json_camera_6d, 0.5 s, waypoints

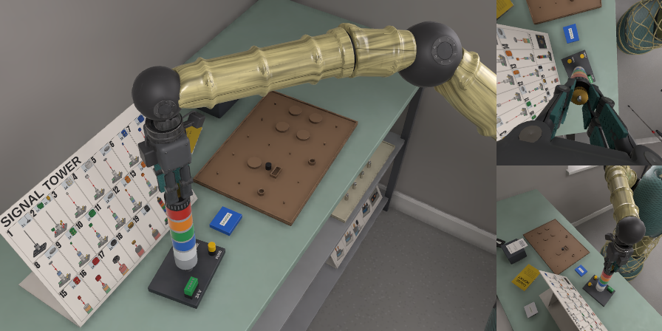R -140 40 1075, 1 67 74, 51 63 -58, 24. Base. Camera 1122, 0 -68 -74
{"arm": {"position": [-0.140, 0.040, 1.075], "rotation": [0.860, -0.382, 0.337, 0.510, 0.632, -0.584], "gripper": 0.024}, "base": [0.000, 0.000, 0.000]}

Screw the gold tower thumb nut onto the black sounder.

{"arm": {"position": [-0.140, 0.040, 1.074], "rotation": [0.887, 0.339, -0.314, -0.462, 0.659, -0.593], "gripper": 0.015}, "base": [0.000, 0.000, 0.000]}
